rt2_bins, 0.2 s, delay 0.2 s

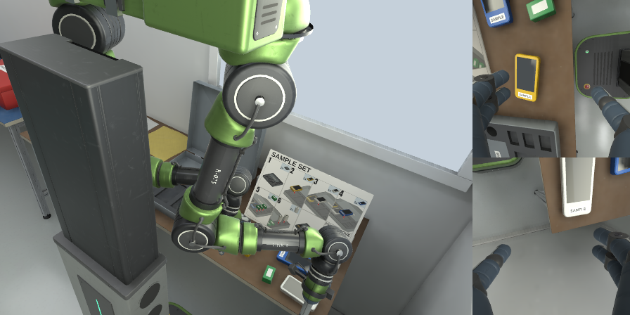R 191 -436 134, 21 -8 -97, 97 -6 22, 100, tips 0 -59 145, 12 58 147, -12 58 146. L 235 -134 149, 24 -13 -96, -95 19 -26, 99, tips 0 59 146, 12 -58 146, -12 -58 146. Base. Camera -374 -457 982, 70 40 -59, 55 -83 9

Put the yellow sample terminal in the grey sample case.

0 128 128 128 128 128 128 53 128 128 128 128 128 128 128 128 128 128 128 128 128 128 128 53 128 128 128 128 128 128 128 128 128 156 134 128
